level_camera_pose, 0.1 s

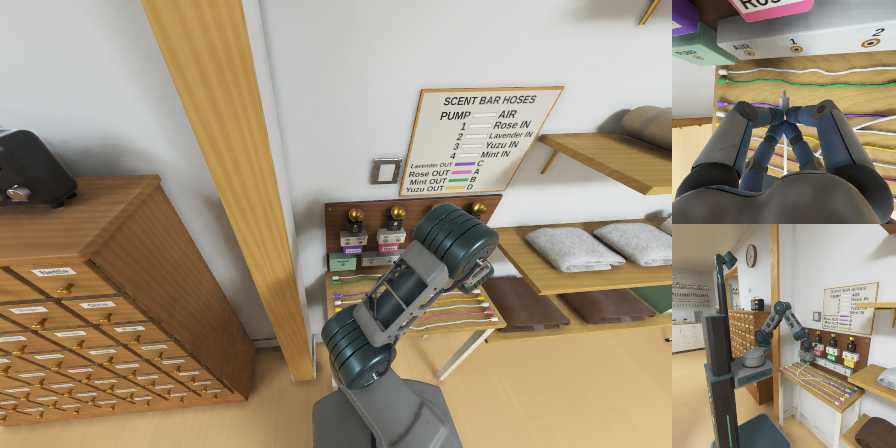R 218 706 487, -35 84 41, 67 53 -52, 3, tips 0 -13 156, 16 0 157, 0 9 158, -10 0 158. Base. Camera 812, 0 66 75, 100 0 0
R555676372465584541567553448003t500500500i500500500m500500500r500500500 B500500500

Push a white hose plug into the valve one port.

R556678376462585537564553444000t500529480i459500466m500457460r544500461
